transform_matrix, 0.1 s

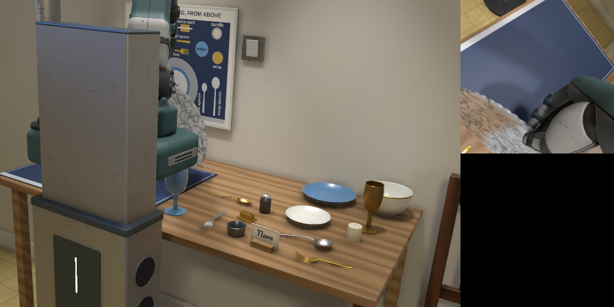R 442 196 308, 8 -59 -80, -12 79 -60, 1, tips 16 44 123, 21 60 124, 4 61 124. Base. Camera -804 -706 583, 84 46 -29, 50 -87 6
matrix: -0.990 -0.119 0.076 0.442 -0.140 0.792 -0.594 0.196 0.010 -0.599 -0.801 0.308; gripper: 0.001; thumb: 0.016 0.044 0.123; index: 0.021 0.060 0.124; middle: 0.004 0.061 0.124
base: 0.000 0.000 0.000

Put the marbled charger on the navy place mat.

matrix: -0.974 -0.187 0.127 0.414 -0.226 0.778 -0.586 0.241 0.011 -0.599 -0.801 0.309; gripper: 0.000; thumb: 0.018 0.068 0.111; index: 0.021 0.049 0.120; middle: 0.004 0.055 0.121
